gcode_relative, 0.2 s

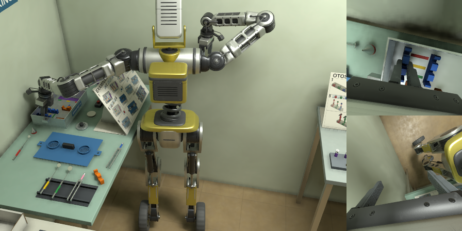R 249 -180 1133, 0 0 -100, -94 34 0, 110. L 52 705 863, -8 23 -97, 98 -17 -12, 13. Base. Camera -1548 -123 2105, 79 6 -61, 6 -100 -1

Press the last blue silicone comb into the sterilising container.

T2 G91 G1 X0.2 Y-0.4 Z-6.1 A0.0 B0.2 C0.0 S0.0
